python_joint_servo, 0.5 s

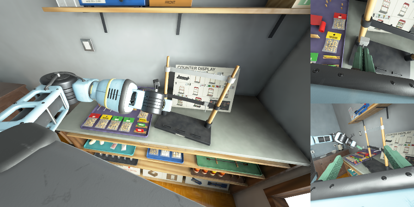R joints -4 46 29 109 146 -69 106, 362 -366 294, 40 90 18, 91 -40 -1, 101. L joints 96 38 -95 120 35 -84 -89, 520 148 196, 73 6 -68, 8 -100 0, 3. Torso joints 502. Base. Head 21 42. Camera 112 30 584, 69 26 -67, 35 -94 0
right.servo_j([-0.073, 0.810, 0.506, 1.898, 2.546, -1.203, 1.848])
right.gripper.move(0.101)
left.servo_j([1.677, 0.666, -1.651, 2.088, 0.618, -1.470, -1.554])
left.gripper.move(0.003)
torso.move(0.502)
base.move(0.000, 0.000, 0.000)
head.move(0.362, 0.734)

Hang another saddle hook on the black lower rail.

left.servo_j([1.712, 0.350, -1.598, 1.781, 0.694, -1.454, -1.640])
left.gripper.move(0.000)
